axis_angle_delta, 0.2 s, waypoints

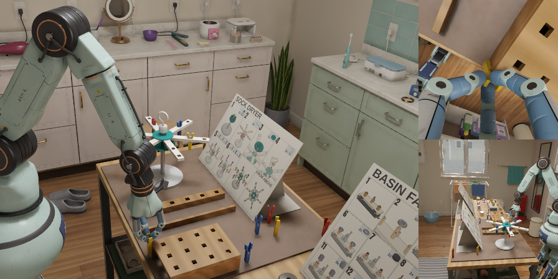R 308 -228 86, 8 -4 -100, 3 -100 4, 5, tips 0 -11 147, 9 5 147, -9 5 147. Base. Camera 5 -1126 910, 41 78 -48, 90 -44 6

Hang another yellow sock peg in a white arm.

position: 0.1 1.9 3.1; rotation: 0.00 0.00 1.00 3.0; gripper: 0.0; thumb: 0.0 0.4 -0.1; index: -0.5 -0.2 -0.3; middle: 0.6 -0.2 -0.3
base: 0.0 0.0 0.0
